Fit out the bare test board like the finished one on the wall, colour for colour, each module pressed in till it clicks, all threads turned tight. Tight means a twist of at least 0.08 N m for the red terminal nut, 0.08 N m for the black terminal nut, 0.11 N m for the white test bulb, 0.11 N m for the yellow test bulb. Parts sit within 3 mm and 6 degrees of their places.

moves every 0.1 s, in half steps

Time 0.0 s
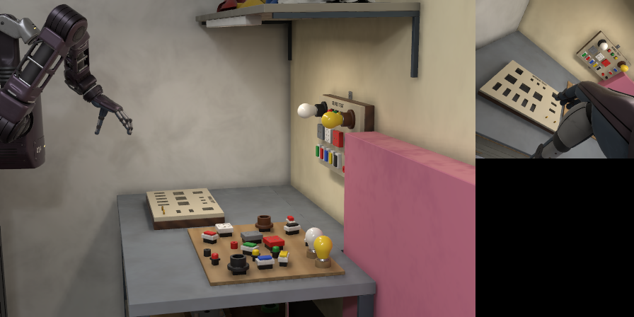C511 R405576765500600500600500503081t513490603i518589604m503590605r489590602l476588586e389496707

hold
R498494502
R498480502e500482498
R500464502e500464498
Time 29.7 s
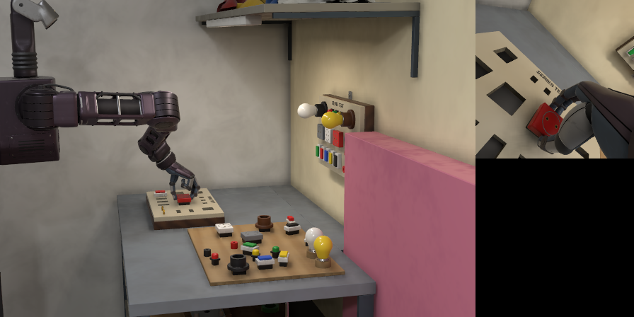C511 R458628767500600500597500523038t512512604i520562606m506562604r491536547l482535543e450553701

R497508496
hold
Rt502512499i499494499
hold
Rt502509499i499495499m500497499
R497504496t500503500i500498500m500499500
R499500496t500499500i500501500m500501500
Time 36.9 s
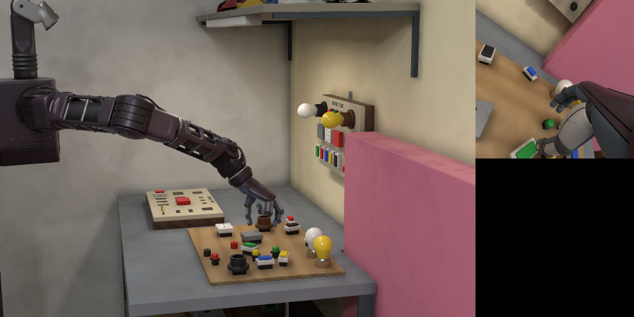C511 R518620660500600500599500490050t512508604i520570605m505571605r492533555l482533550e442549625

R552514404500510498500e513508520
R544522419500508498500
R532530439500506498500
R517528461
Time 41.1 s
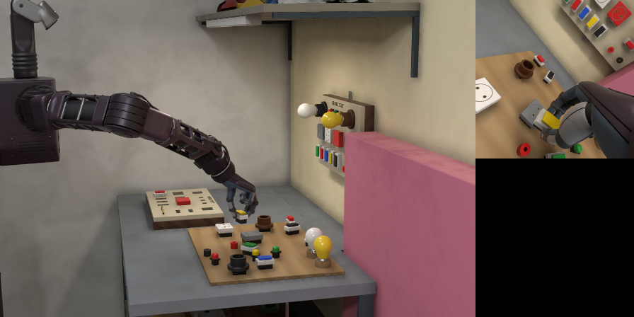C511 R501619682500600499590500544020t512522605i520554606m506554605r492534548l482534543e440547622

R437502587500464500500t501511497r499501499l500501499
R437502587500462502500
R437502589502462502500
R437502589502462500500e531498548
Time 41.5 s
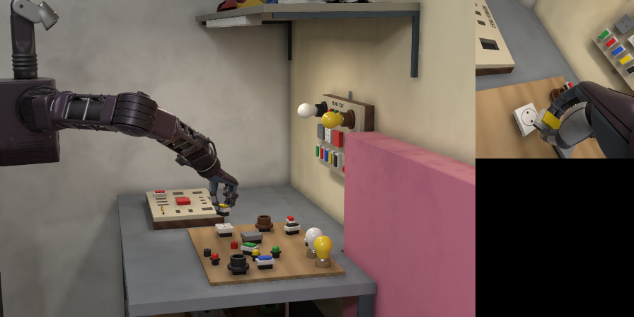C511 R489619701501600500575500566020t512522604i520554606m506554605r491535547l482535543e443547627

R435502588500462500500i500494498r500501499e534494560
R435502588500464502500e535492566
R437502587500464502500
R437502587502462500500
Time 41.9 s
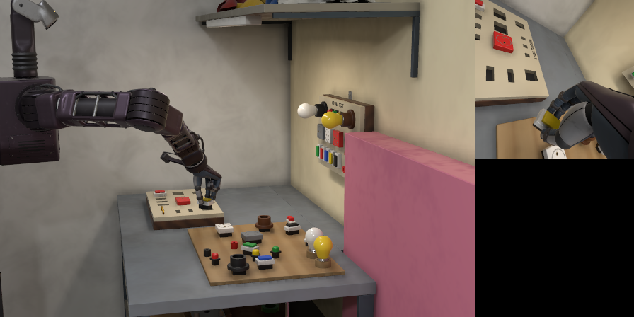C511 R476619720500600499554501584020t512522604i520554605m506554605r491536547l482535543e449546637

R437502587502462500500
R437500587500462500500
R437500587500464500500e525488592
R435502589500464500500
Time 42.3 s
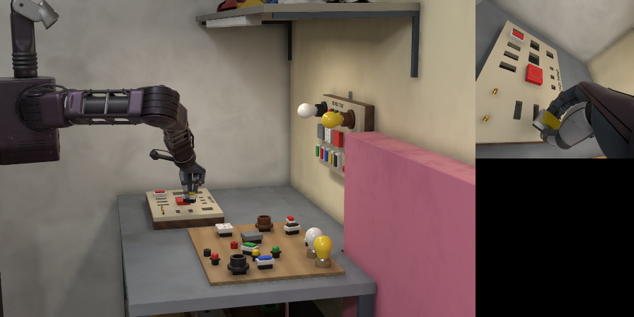C511 R463619739501600499530500595020t512522604i520554605m506554605r491536547l482535543e454545652

R437502587500464502500
R437502587500462502500
R437500585502464500500
R437500585502464500500
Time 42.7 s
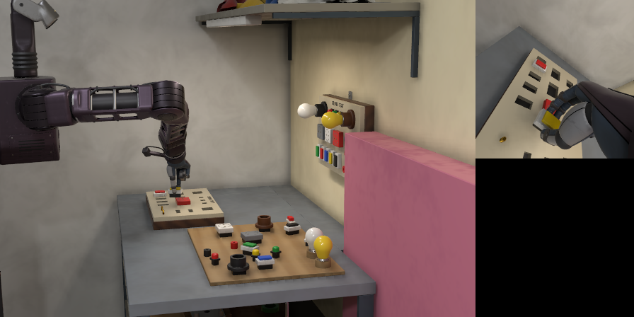C511 R451619757500600499504501600020t512522604i520554605m506554605r491536547l482535543e456544671

R438500581502464500500e488496605
R444502576500466500500e483504599
R455514559500474500500e486530573
R467524537502482500500e492550545
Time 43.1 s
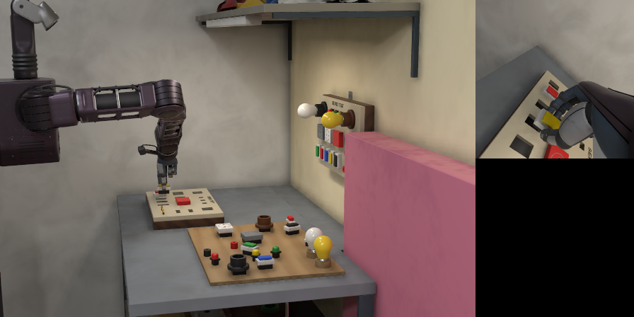C511 R441621772500600499482501598020t512522604i520554605m506554605r491536547l482535543e454544689

R482520515e495542525
R492508501502498500500e496524515
hold
hold
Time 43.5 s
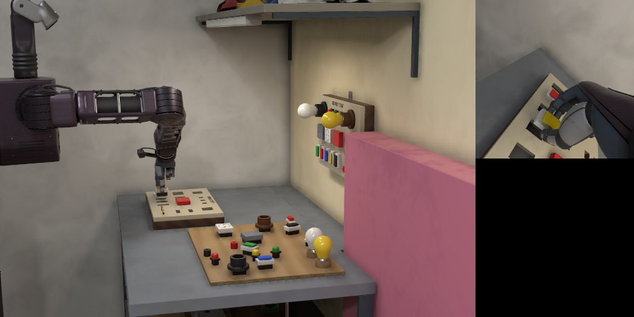C511 R439623774500600500480500598020t512522604i520554605m506554605r491536547l482535543e453549691

R497502496500500500500
hold
R497506494499500496500
R497516492501502490500
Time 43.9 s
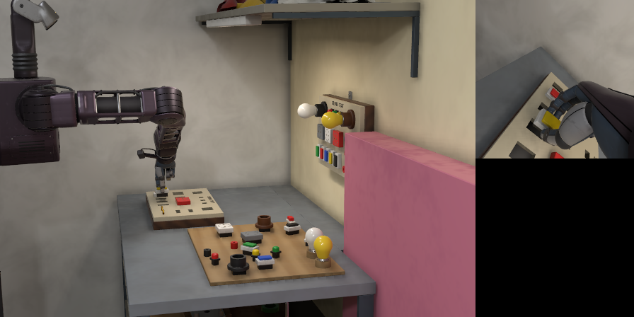C511 R440624774502600500480501598020t512522604i520554605m506554605r491536547l482535543e453549691

R495522495502504488500t502511498i499495499r500501500
R494520497503502492500e498532502
R495516497
R497510494
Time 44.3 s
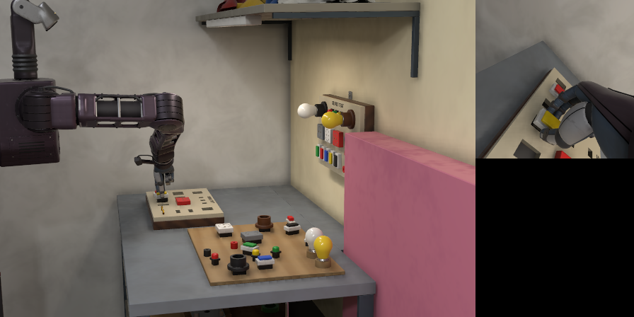C511 R440628774507600501481501598020t513522605i520554606m506554605r492536547l482535543e453553691

R495504495
R491502495
R495502497500500502500
R499504496497500510500
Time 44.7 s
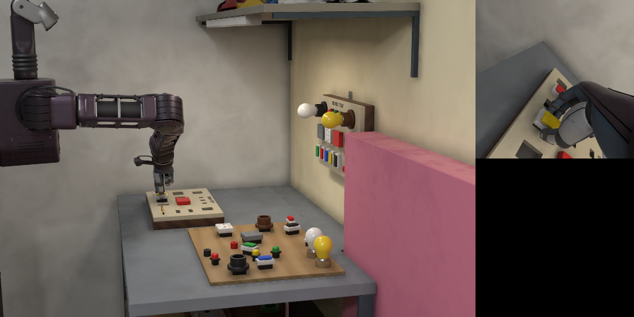C511 R439628774506600500481501598020t513522605i520554606m506554605r492536547l482535543e453553691

R502508498498500512500
R502512498
R499512496500500502500
hold
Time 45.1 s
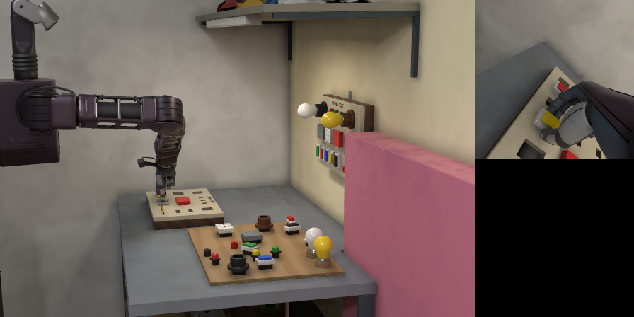C511 R440630774500600499481501598020t513522605i520554606m506554605r492536547l482535543e453555691

hold
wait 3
R497500492
hold
hold
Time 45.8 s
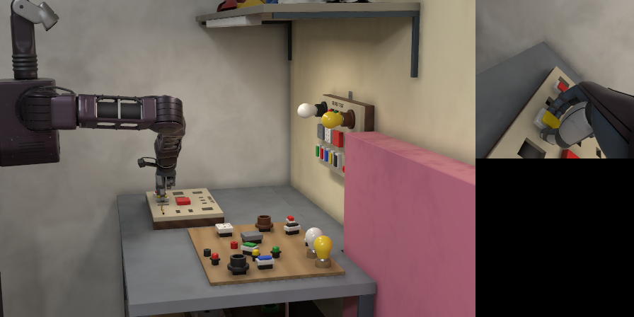C511 R440630774500600500481500598020t513522605i520554606m506554606r492536547l482535543e453555691

hold
R495502495t500506499i500497499m499497499
Rt500499500i500499500m500499500
R497492494t500498500i500502500m500502500
R497482494500498500500t500496500i500504500m500504500
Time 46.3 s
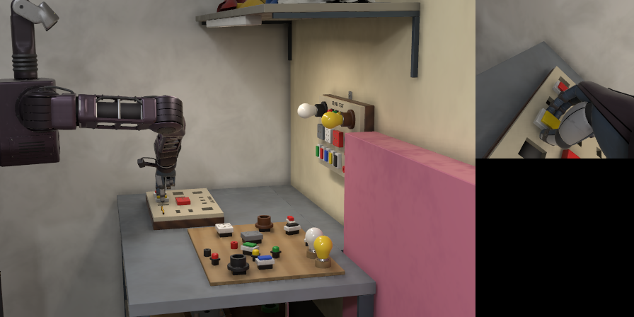C511 R440630773500600499481501598023t513520605i521555606m506555606r492536547l482535543e453555691

R497484494t500496500i499507500m500506500r500500501l500500501
Rt500498500i499505500m500504500r500497503l500499504
Ri500502500r500499504
Rt500501499m500500499r500498504
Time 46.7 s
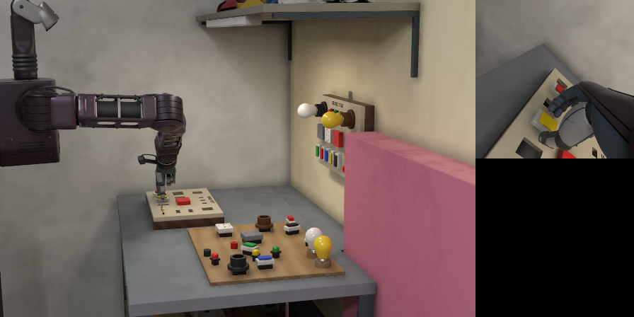C511 R440628773500600499480501598031t513517605i520561606m506561606r492534550l482534546e454553690

Rt500508499i500493499m500494499r500499506l501499504
Rt500506500l501499504
Ri500493499m500495500r500500503
Rt500503500i500496500m500496500
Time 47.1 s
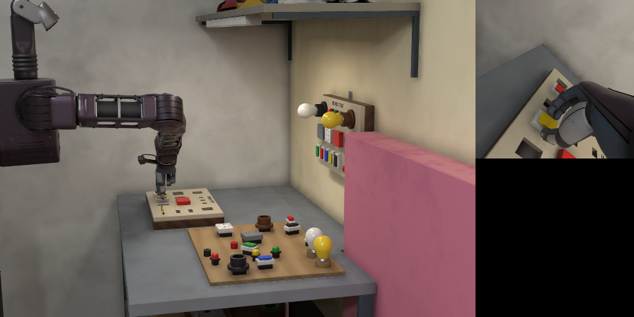C511 R440628773500600499480501598019t513523605i520554605m506555605r492533555l482533550e454553690

Rt500500499i500501500m499500500
Rt500505498i499499499m500498499r500500499l500500499
Rt501509498i499496499m500496499r500500497l500500498
Rt501509498m500496499l501500498
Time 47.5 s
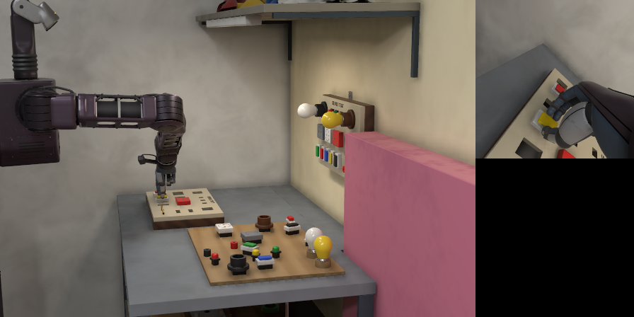C511 R440628773500600499480501598015t513526603i520553605m505553605r492533554l482533549e454553690

Rm500496498r500500497l501500498
R495506495i500495499m500495498l501500498
R495514493t500507498r500500498
R495522491r500500498l500500498
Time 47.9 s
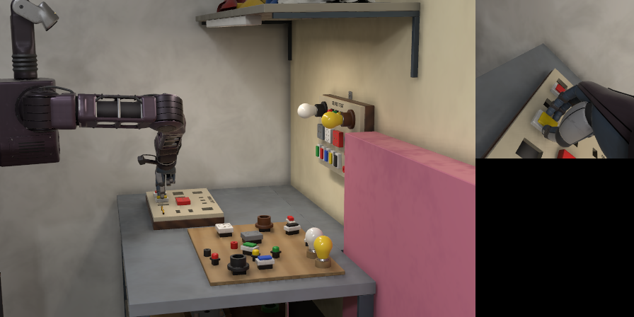C511 R440628773500600500480500598013t513527604i520553605m506553604r492533551l483533547e453554690

R494530489t501508498r500500498
R494536487
R494540485i499496499r500501498l500501498
R494540485
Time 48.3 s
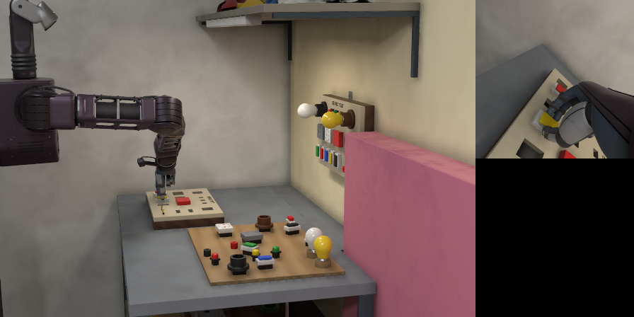C511 R440629773501600502480498598014t512526604i520552604m505552603r492533549l482533545e454555690

R494538485
R496526486e494510517
R497512490494498501500r500501499l500501499
R497506492
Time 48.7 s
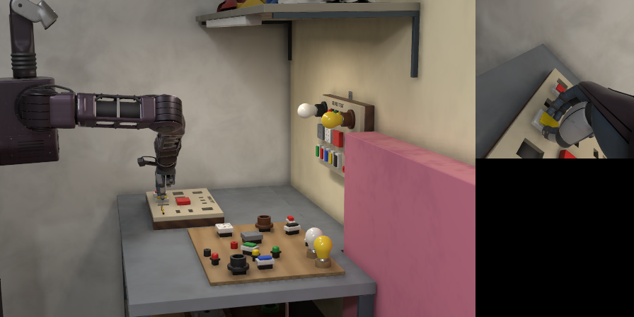C511 R440629773500600501480499598014t512526604i520552605m505552603r492534548l482534543e453554690

R497502492
hold
Rr499501499
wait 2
R495502495t500504499i500497499m500498499
R495500495t500499500i500499500m500499500r501500500
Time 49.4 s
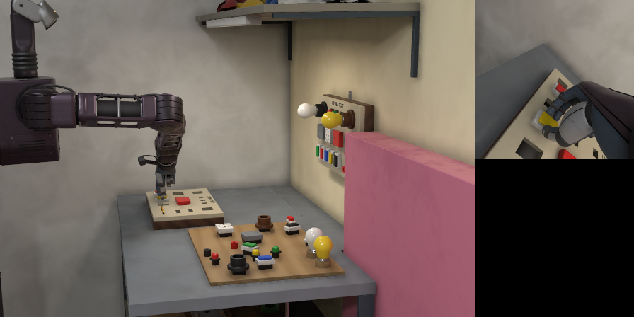C511 R440628773500600500479500598014t513526604i520553605m506553605r491536547l482535543e453554690

R495498495t500498500i500502500m500502500
R497492492500502500500t500496500i500504500m500504500
R501472490500510500500t500490500i500511500m500511500r500499501l500500501
R507454481500518500500t500488501i500512500m500511501r499499503l500499504
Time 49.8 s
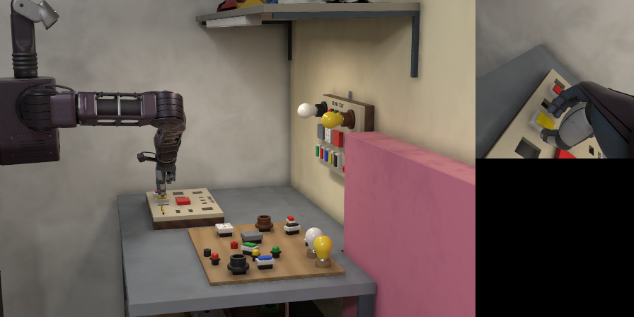C511 R440624772500600500484500599029t513519604i520561606m506561605r492535548l482535543e454552689

R526460454500530500500i500508500r500498504
R546478425500538500500r500499505l500499502
R560492407500544500500t500498500l501498503e511500418
R564498405500544500500r500500503l501499503e507506414
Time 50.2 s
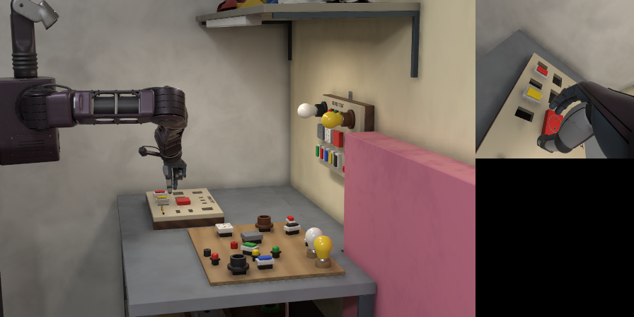C511 R451620758500600500511500599041t513513605i520567605m506566606r492534553l482532548e456548675

R564502405500544500500e501510417
R562502407500544500500r500500502e495510422
R562502407500544500500l500500501
R562502407500544500500
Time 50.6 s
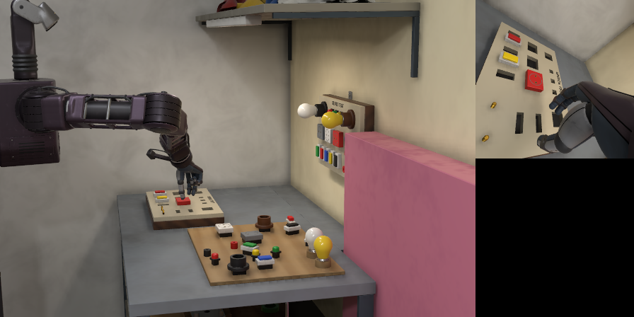C511 R464620738500600500542500591041t513513605i520567605m506566606r492534555l482532550e455550655

R564502407500544500500
R564502407500544500500e482504442
R564500407500544500500e483496450
R564500407500544498500
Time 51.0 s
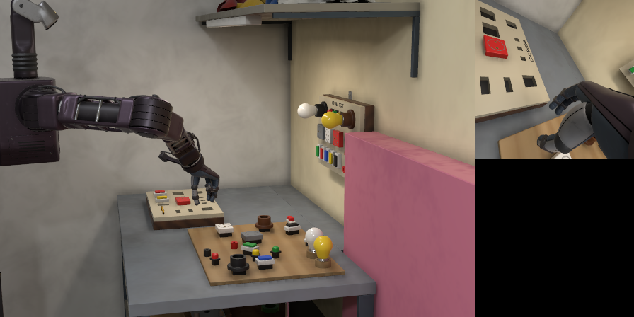C511 R478620719500600500568500573041t513513605i520567605m506566606r492534555l482532550e450550640

R564502405498544498500
R562498407500544500500
R564502407500544500500
R564502405500544500500e487496478
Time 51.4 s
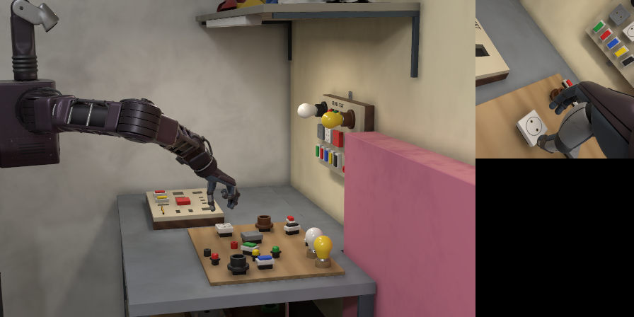C511 R491620700500600500588500548041t513513605i520567605m506566606r492534555l482532550e445552630

R564502407500544500500
R564500407500544498500
R562502407498544500500
R564500405500546500500
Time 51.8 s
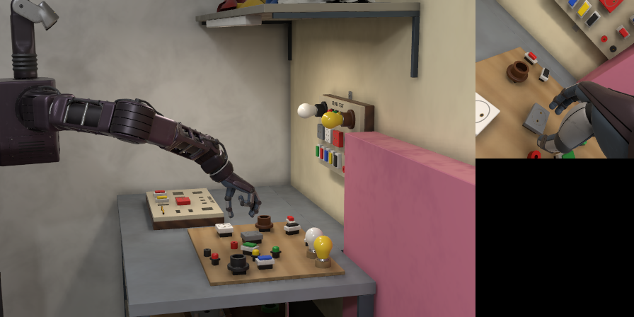C511 R505620681499600500598501518041t513513605i520567605m506566606r492534555l482532550e442551625

R564500407500544498500
R562502407500544498500e512500516
R562506409500544500500
R559510415500544500500
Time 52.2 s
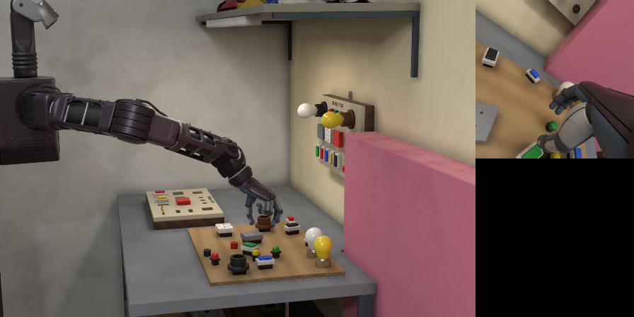C511 R518620663499600501599501486041t513512605i520567605m506566606r492534555l482532550e442551625

R547520431498538498500
R533526449498532498500
R515520474500518498500
hold
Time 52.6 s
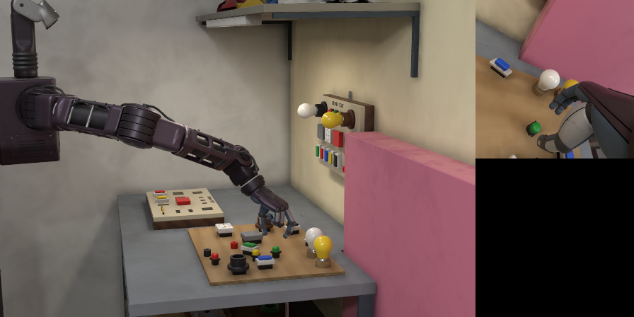C511 R524624654500600500595500468041t513512605i520567605m506566606r492534555l482532550e445554629

R498502498
hold
R500504500t500505500i500495500m500494500
R500516500
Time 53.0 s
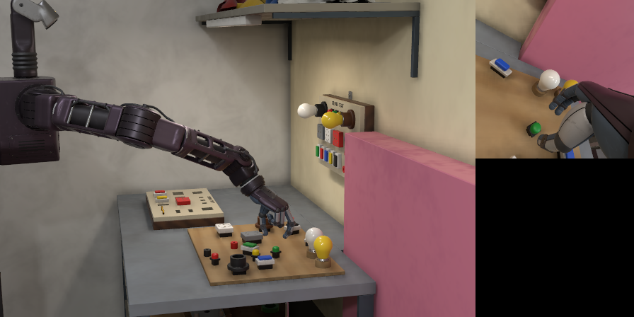C511 R524625654500600500595500468036t513515605i520564606m506563606r492534555l482532550e445555630

R498532500t500505500i500495500m500494500
R498540500500502500500t500505500i500494500m500494500
R498538500t500504500i500494500m500494500
R498528500t500504500i500494500m500494500
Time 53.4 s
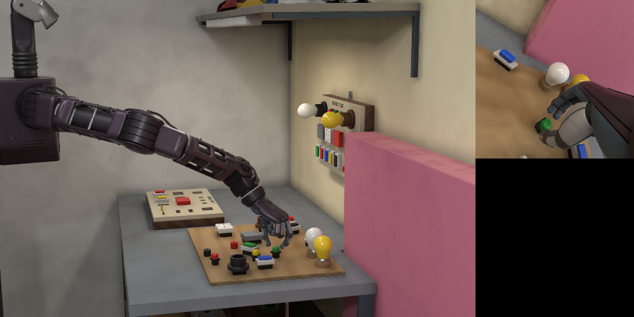C511 R524632655500600500595500467024t513520605i520557606m506556606r492534555l482532550e446558632

R497520496t500505500i500494500m500494500
R497510496t500505500i500494500m500494500
Rt500505500i500494500m500494500
Rt500505500i500494500m500494500
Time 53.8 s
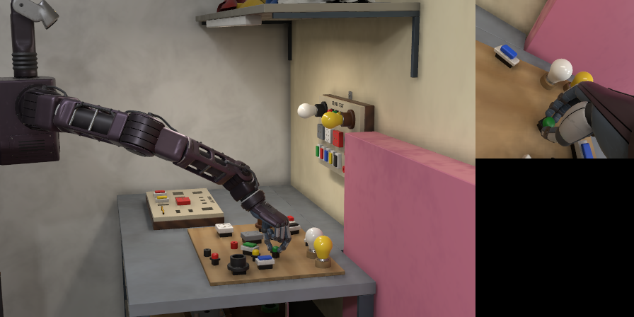C511 R524634654500600500595500467012t513525605i520550606m506549606r492534555l482532550e446559633

Rt500501500i500494500m500498499
Rt500505499i499498499m499497498
R498502498t501510497i499497498m499495497r500500499l500501499
Rt501512497i499496498r500500497l501500498
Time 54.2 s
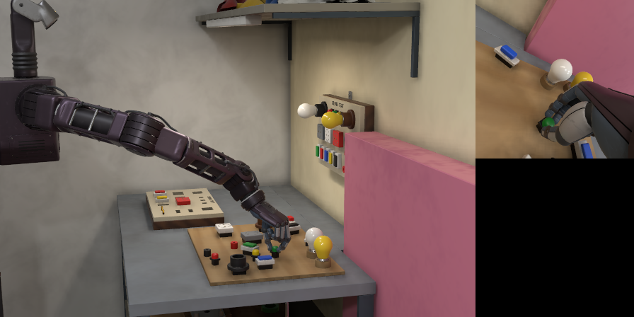C511 R524634655500600500595500467011t513525605i520549606m505548606r492534555l482533549e446559633

Rt501509497i499496498m500496498l501500498
Ri499495498l500500498
R498504500r500500498l500500498
Ri499496499r500500498l500500498
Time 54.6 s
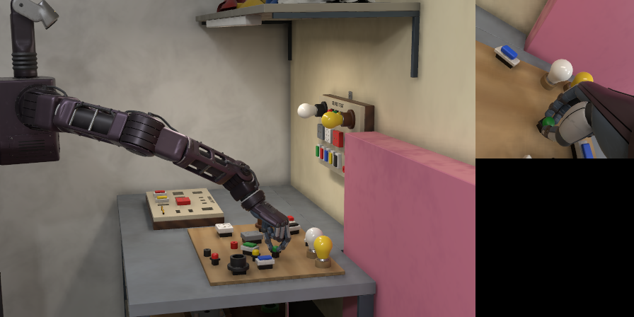C511 R524634655500600500595499467009t513526604i520548605m505548605r492534552l482533547e446560633

Rr500500498
Rt500510498m500496499r500500498l500501498
Rt500511497m500495498r499500498
R498500498i499495498
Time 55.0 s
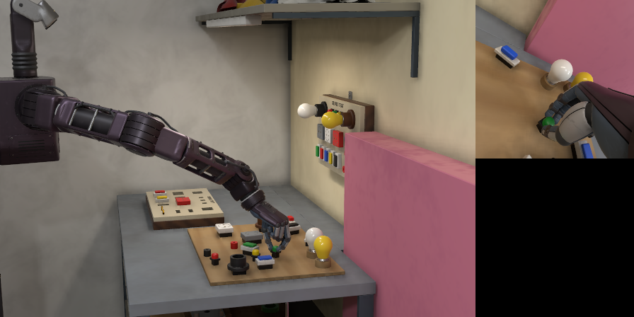C511 R524634655501600500595499467009t513526605i520548605m506548605r492533549l482534545e446560633

R498494498t501511497r500501498l500501499
R498476498500498502500l500501499e507486505
R496452501500496500500t501509497i499496499m499495498r500501499l500501499e504472497
R488436518500492500500t501508498i499497499m499496498r500501500
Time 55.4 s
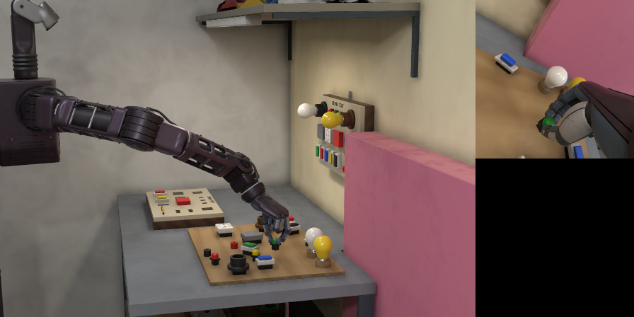C511 R524627655500600500595500469009t513526604i520549605m505548605r492535548l482535543e446556632

R478432543500486500500
R465448571500480500500
R458472590500478500500i499496499
R453492601500476500500t501510497m500495498r499501499e518492530
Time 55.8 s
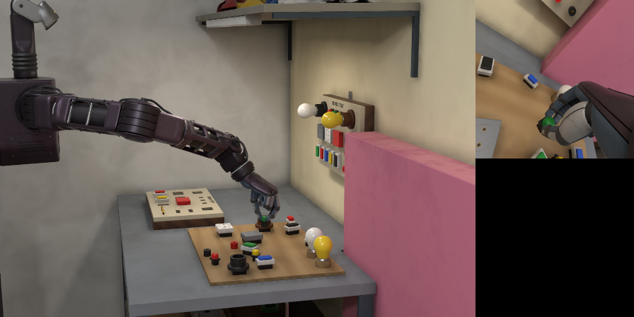C511 R517618672500600499599499483009t513526605i520549605m505548605r492535548l482535543e445551629

R453500603500476502500t500509498m500496499
R453502603500476502500t500508498r500501500
R452502605502476502500
R451502603502476500500e526500557
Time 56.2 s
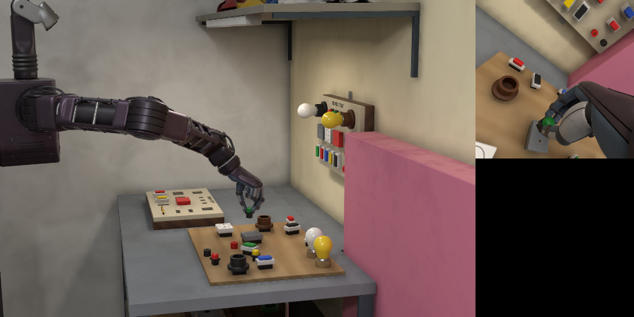C511 R508618694500600500600500500009t513526605i520549606m505548606r492536548l482535543e449551636

R453500601502476500500m500496498
R451500603500476500500
R451502603500476502500
R453502603500476502500e520502574
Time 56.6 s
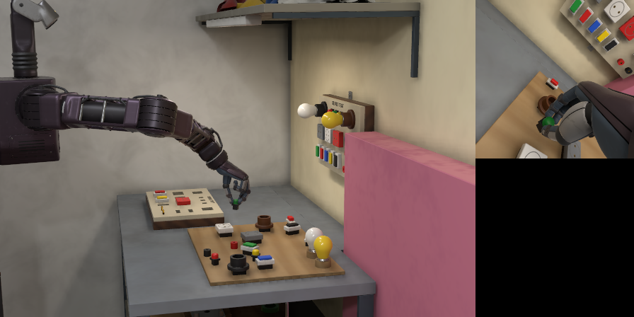C511 R498618716500600499599501517009t513526605i520549606m505548606r492536548l482535543e453551647

R451500603502474500500e519500580
R451500603502474500500e515502583
R451500601500476500500e512508589
R453500601500476500500e506508590
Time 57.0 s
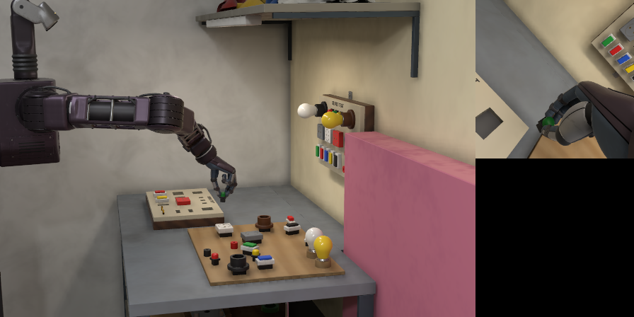C511 R489618738500600499594500534009t513526605i520549606m505548606r492536548l482535543e456551662

R453500601502476500500e502512589
R453500601502476500500e497508595
R451502601500476500500e491510598
R453498601502478500500e485508599
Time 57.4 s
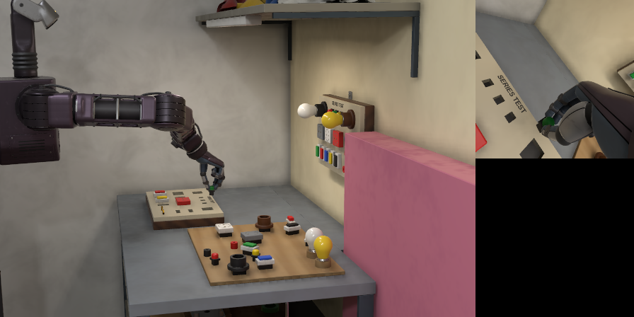C511 R479618760500600499586501550009t513526605i520549606m505548606r492536548l482535543e456552679

R454502595502478500500
R460508580502480500500
R472520558500486500500
R482522535500490500500i500497499
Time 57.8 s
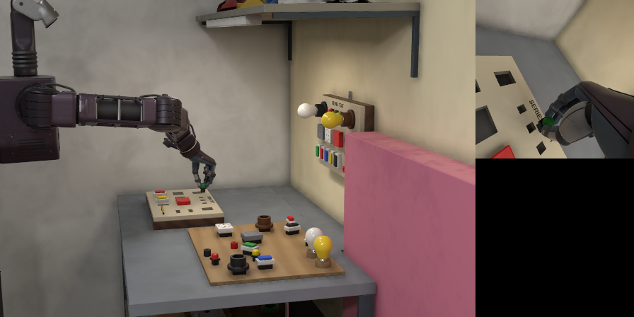C511 R472621776499600499580501560009t513526605i520549606m505548606r492536548l482535543e452555694

R491514511
hold
R497500494l500500501
hold
hold
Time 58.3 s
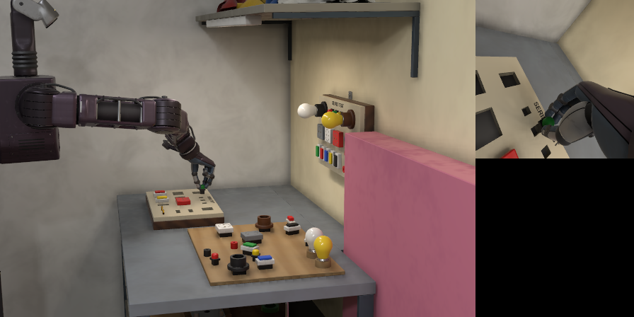C511 R472621777500600499579501562009t513526605i520549606m505548606r492536548l482535544e451556695

hold
R497498494
hold
hold
hold
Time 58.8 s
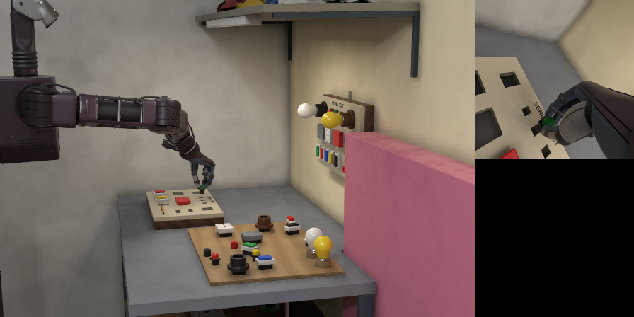C511 R472621777500600499579501562009t513526605i520549606m505548606r492536548l481535544e452556695

R499510494503512495500
R501520490507522493500
R499524492505516495500
R499522494502506498500
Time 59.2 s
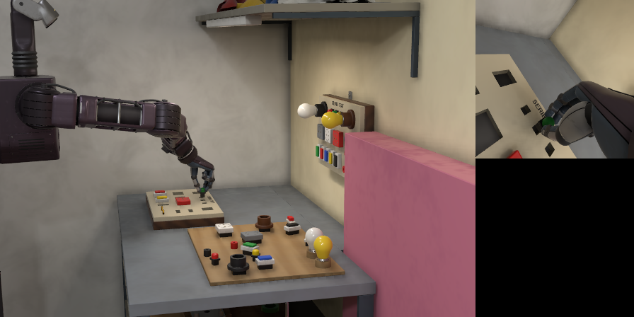C511 R472624776503600502584496553009t513526605i520549606m505548606r492536548l481535544e451559695

R497518496
R497514496
R497510496
R497512496
